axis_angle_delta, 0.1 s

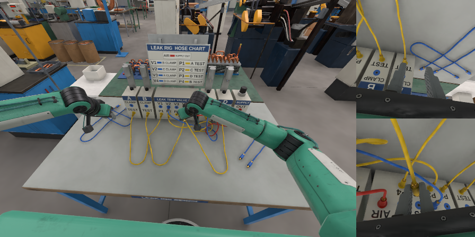R 647 8 952, 43 24 -87, -49 87 0, 14. L 573 377 1007, 50 -1 -87, 1 100 0, 35. Base. Camera 136 7 1461, 70 5 -71, 7 -100 0

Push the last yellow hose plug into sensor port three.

right position: 2.5 3.1 -2.6; rotation: -0.02 0.01 -1.00 17.1; gripper: 0.0
left position: 0.0 0.0 0.0
base: 0.0 0.0 0.0
